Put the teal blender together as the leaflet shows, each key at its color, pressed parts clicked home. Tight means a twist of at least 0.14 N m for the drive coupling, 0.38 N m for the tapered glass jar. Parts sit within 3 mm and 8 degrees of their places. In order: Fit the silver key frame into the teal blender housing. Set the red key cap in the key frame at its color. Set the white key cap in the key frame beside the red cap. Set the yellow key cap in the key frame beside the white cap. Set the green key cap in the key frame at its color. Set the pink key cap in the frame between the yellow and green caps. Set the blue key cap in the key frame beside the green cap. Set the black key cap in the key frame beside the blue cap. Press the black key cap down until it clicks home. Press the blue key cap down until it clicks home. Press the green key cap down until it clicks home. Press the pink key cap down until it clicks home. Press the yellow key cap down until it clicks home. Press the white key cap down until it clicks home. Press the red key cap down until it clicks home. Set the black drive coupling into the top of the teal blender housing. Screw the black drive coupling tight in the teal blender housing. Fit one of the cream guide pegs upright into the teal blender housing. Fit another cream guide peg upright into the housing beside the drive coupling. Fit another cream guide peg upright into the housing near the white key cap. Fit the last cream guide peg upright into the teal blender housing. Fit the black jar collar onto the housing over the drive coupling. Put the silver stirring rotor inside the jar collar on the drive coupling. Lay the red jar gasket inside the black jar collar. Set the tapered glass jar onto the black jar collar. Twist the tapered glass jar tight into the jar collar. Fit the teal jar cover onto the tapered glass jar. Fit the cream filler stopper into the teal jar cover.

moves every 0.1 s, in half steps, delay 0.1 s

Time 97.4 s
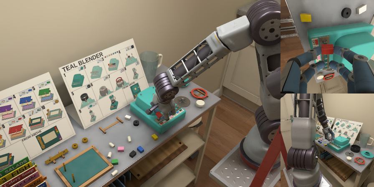C539 R529704470506590542436471571022t518482647i518520647m482511645r482486645e592582435

R503514501t500506498
R500514500t500508497i500489496m500496498r500504498
R500512500t500509497i500488496m500495498r500505498
R500510500m500497498r500503499
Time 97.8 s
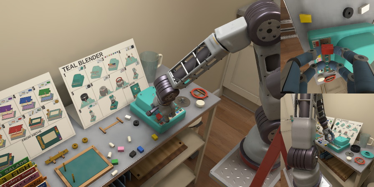C539 R529707470505590542437470572021t518482647i518519646m482508643r482490643e591583435

R500508500
R500508500t500508497
R500508500i500490497m500501501
R500508500t500507498r500499501
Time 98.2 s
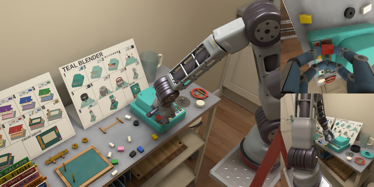C539 R529709470505590542437470572021t518482647i518520646m482507643r482491643e590583435

Rm500501501
Rr500499500
Rt500506498i500491497m500502500r500499500
Rt500505498i500492498m500503501r500497501
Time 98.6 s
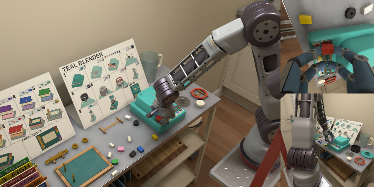C539 R529709470505590542437470572021t518482647i518520647m482508644r482490644e589583435

Rt500503499i500495499r500498501
Rt500501500i500498500m500499500r500501500
Rt500499500i500499500
Ri500500499r500501500
Rt500499500m500501500r500499500
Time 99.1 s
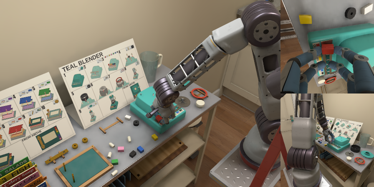C539 R529709470505590542437470572024t518481647i518521647m482509644r482489644e589583435

Rt500499500i500501500r500498500
Rt500497500i500503500m500504500r500496500
Rt500494500i500507500m500510501r500491501
Rm500513502r500489502
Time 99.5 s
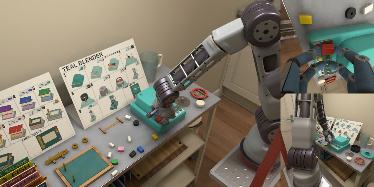C539 R529709470505590542437470572027t518480647i518523647m482510644r482488644e589583435

Ri500503500m500511502r500491502
Rm500507501r500494501
Ri500498500m500504501
R500498500r500498500
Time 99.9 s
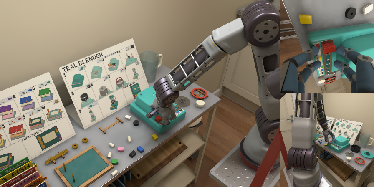C539 R529709470505590542437470572037t518475647i518528647m482523646r482477646e589583435

R502484496i500498500
R499470496501500497500r500499500
R475456505503500491500
R445454519506500481500
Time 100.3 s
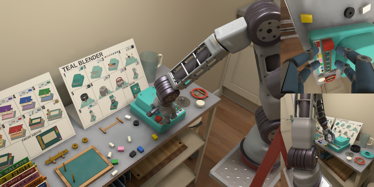C539 R529706469506590542437470572035t518475647i518526647m482525647r482475646e592582435

R420468529507498471500
R407490538508498465500
R402508541508498463500
R405522542510498462500
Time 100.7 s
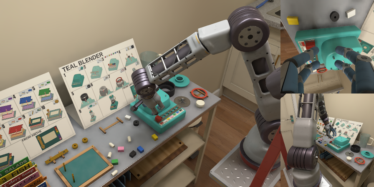C539 R514699475522586546432480570035t518475647i518526647m482525647r482475646e576590437

R411538540511500463500
R422552535509500467500
R443558527506498474500
R465556517506498481500
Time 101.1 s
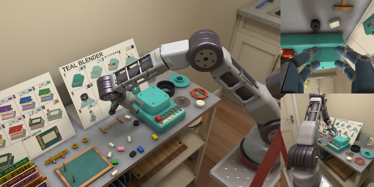C539 R496705483543574551428495569035t518475647i518526647m482525647r482475646e550612440

R484542509505500489500
R492528503
R498512501
R500504500500498500500
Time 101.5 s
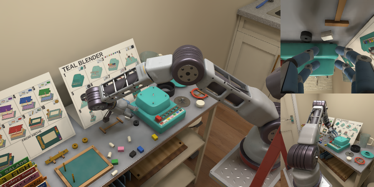C539 R492714486550569553428500569035t518475647i518526647m482525647r482475646e541625442

hold
hold
R499510498
R497520499
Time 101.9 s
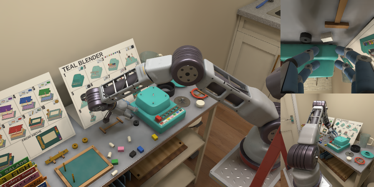C539 R491715486550569553427500568035t518475647i518526647m482525647r482475646e541625441

R497528499502502499500
R499528498
R499524498500500500500
R500514500
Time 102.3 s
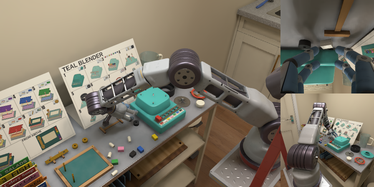C539 R491720485551568553428500569035t518475647i518526647m482525647r482475646e539629441

hold
R500502500
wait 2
Rt500505499i500496500m500496500r500503500
Rt500506499i500495500m500495500r500505500
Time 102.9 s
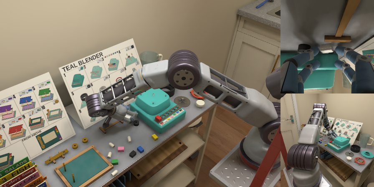C539 R491722485550568553427500569033t518476647i518525647m482524647r482475646e538629441

Rt500506500i500495500m500495500
Rt500504500i500495500m500495500r500505500
Rt500501499i500497499m500498499r500502499
Rt500504498i500492497m500493498r500506498
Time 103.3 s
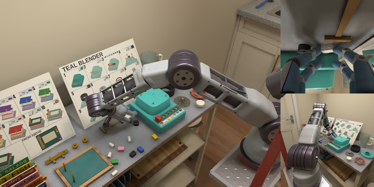C539 R491722485550568553427500569025t518481647i518521647m482519646r482481646e538629441

Rt500508497i500486495m500489496r500511496
Rt500510497i500486495m500488496r500512496
Rt500511496i500485495m500491496r500509497
hold
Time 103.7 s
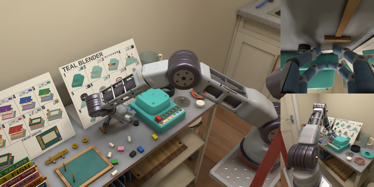C539 R491722485550568553427500569022t518482646i518520646m482507642r482492642e538629441

Ri500485495m500497499
hold
hold
R499488498
R497476492
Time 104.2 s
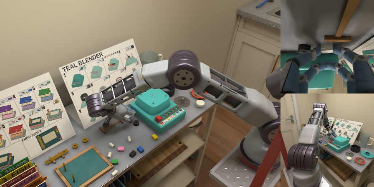C539 R491722485550568553427500569022t518482646i518520646m482506642r482492642e538629441

R488472469
R481478445
R477492436
R480508443
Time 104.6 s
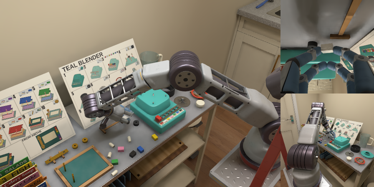C539 R488716475550568553427500569022t518482646i518520646m482506642r482492642e538628436

R487516460
R494516477
R497514492
R499514498
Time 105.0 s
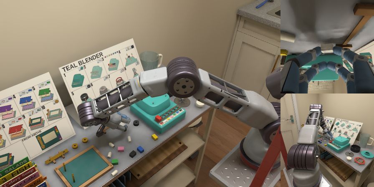C539 R486719470550568553427500569022t518482646i518520646m482506642r482492642e537631433

R501510502
R501506502
R500504500
hold
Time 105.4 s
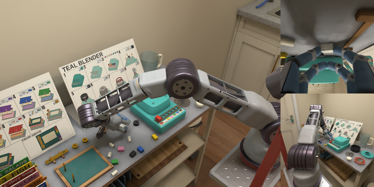C539 R486721470550568553427500569022t518482646i518520646m482506642r482492642e536632433

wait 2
Rt500505499i500492498m500499500r500501500
Rt501500500i500499500m500499500r500501500
Rt500499500i500501500m500501500r500499500
hold
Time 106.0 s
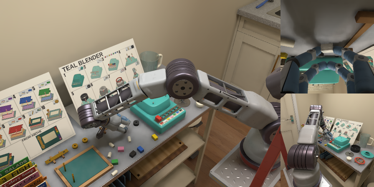C539 R486722470550568553427500569024t519481646i518521647m482506642r482492643e536632433

Rt499499500i500501500m500502500r500498500
hold
Rt500495500i500504500m500506501r500494501
Rt500494500i500505500m500513503r500489503
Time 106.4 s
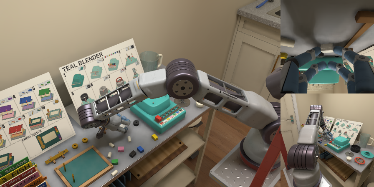C539 R486722470550568553427500569028t518478646i518523647m482509643r482489643e536632433

Rt500496500m500514503r500488503
Ri500501500m500511503r500490503
hold
Rm500504501r500496501
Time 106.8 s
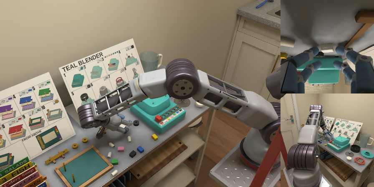C539 R486722470550568553427500569036t518474646i518526647m482523646r482477646e536632433

R500496500
R500486500
R500480500
R500482500
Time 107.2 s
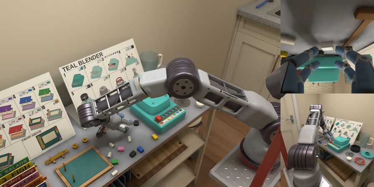C539 R486720470550568553427500569035t518474646i518526647m482525647r482475647e536632433

R500490500
hold
hold
R498486501t500501500i500499500m500499500r500501500
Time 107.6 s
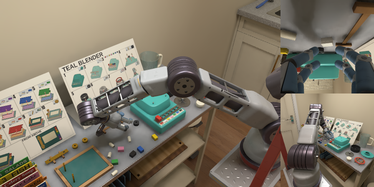C539 R486718470550568553427500569035t518474646i518526647m482525647r482475647e537630433

R499474503497498502500t500503500i500495499m500495499r500505499
R502468506482488513500t500501500i500499500m500499500r500501500
R504474509467476523500m500501500r500499500
R504488509466474524500
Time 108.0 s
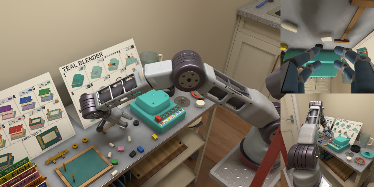C539 R486712471539578548421502562032t518476646i518524646m482523646r482477646e544619435

R503506505472476522500
R502512503480482516500
R501508502488488511500
hold
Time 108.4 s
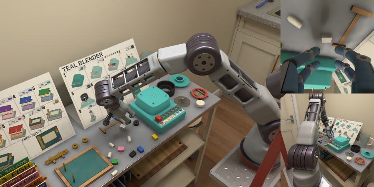C539 R486715471523589540413500550033t518476646i518524647m482525646r482475646e551611438

R500500500497500502500
R500500500498500501500
hold
R502502499
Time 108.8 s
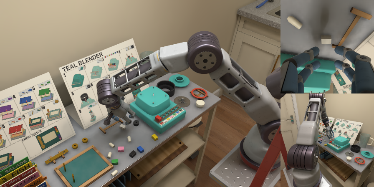C539 R486714472522590539413500549033t518476646i518524647m482525646r482475646e552610438

R502508499500504500500
R503514501500506500500
R501522502500506500500
R500528500500506500500
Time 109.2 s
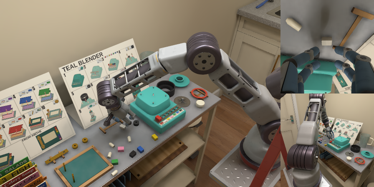C539 R486717471523590538414500552033t518476646i518524647m482525646r482475646e551611439

R500530500
R502524499
R500516500
R500510500
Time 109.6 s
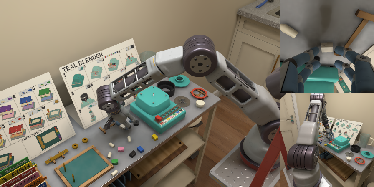C539 R486722471524590537416500554033t518476646i518524647m482525646r482475646e549614439

hold
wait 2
Rt500503500i500497500m500497500r500503500
Rt500504500i500495500m500496500r500505500
Rt500504500i500495500m500496500
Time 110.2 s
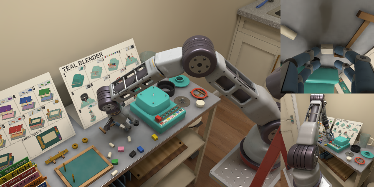C539 R486723471524590537416500554030t518477646i518523647m482523646r482477646e548614439

Rt500504500i500495500m500496500r500505500
Rt500504500i500496500m500496500r500504500
Rt500502499i500496498m500497499r500503499
Rt500509496i500485494m500488495r500512495
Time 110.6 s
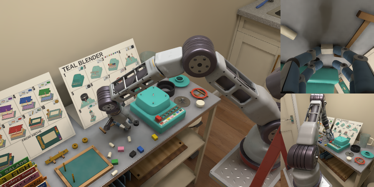C539 R486723471524590537416500554023t518480647i518520647m482518646r482483646e548614439

Rt500515494i500476490m500480491r500520491
Rt500518493i500475489m500479491r500521491
Rt500519493i500474489
hold
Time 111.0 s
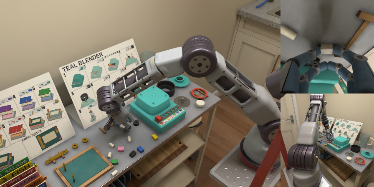C539 R486723471524590537416500554020t518482646i518518646m482506641r482495642e548614439

Rt500518493i500475489m500489495r500511495
Rt500516493i500476490m500491496r500510496
R500492500t500514494i500478491m500493497r500507497
R503476501t500513495i500480492m500494498r500506497
R520456501502504503500i500481493m500495498r500505498
R550440502506508505500t500512495i500482493m500496498r500504498
